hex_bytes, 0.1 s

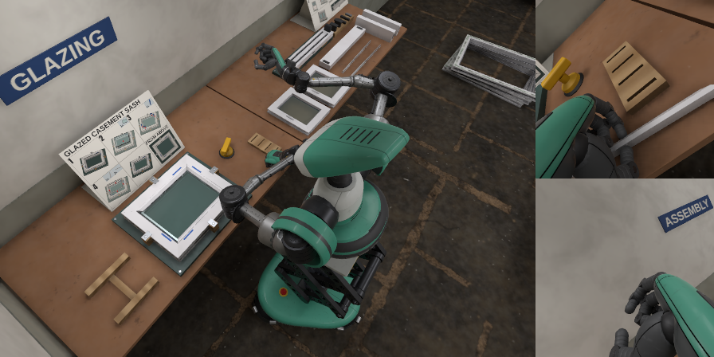R -10 868 1125, -96 23 15, 6 -37 93, 11, tips 17 29 107, 17 66 108, 6 44 74, -10 40 66, -21 39 59. L 101 1265 886, 1 100 0, 77 -1 -63, 3, tips 18 -33 106, 19 -59 108, 7 -44 67, -10 -40 60, -21 -39 54. Base. Camera 1263, 4 84 54, 100 -5 0

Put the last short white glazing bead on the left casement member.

800800800800800800E168008008008008008008008008008008008008008008007EB80070B800800800FFF8008008008008008008008007E88017F67EA7FC7F47F1800800800
